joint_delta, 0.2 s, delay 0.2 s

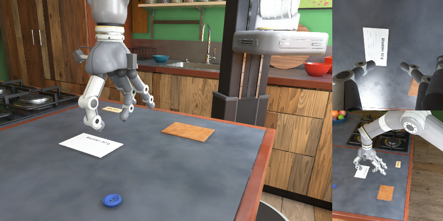R joints 53 58 -27 78 15 59 121, 292 -619 58, 1 -2 -100, -70 71 -2, 65, tips 0 -45 170, 30 125 157, 0 44 174, -30 125 157. Torso joints 910. Camera 846 -668 248, -91 30 -29, 30 95 3

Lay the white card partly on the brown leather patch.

R534587496351485568505503t500497503i500500500m500500500r500500500
